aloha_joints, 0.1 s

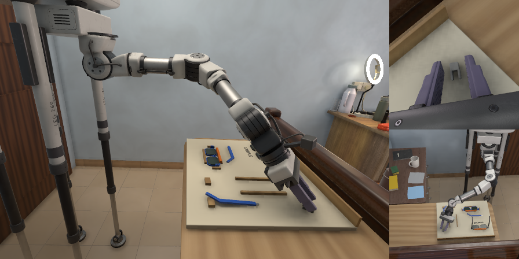R joints -9 94 110 77 126 46 -69, 922 -332 40, 66 -25 -70, -37 -93 -1, 30. Torso joints 663. Base. Camera 677 -741 348, -9 93 -35, 99 12 6
[-0.158, 1.637, 1.914, 1.339, 2.193, 0.796, -1.196, 0.27, 0.663, 0.000, 0.000, 0.000]

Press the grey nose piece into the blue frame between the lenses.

[-0.158, 1.635, 1.915, 1.339, 2.205, 0.793, -1.203, 0.27, 0.663, 0.000, 0.000, 0.000]
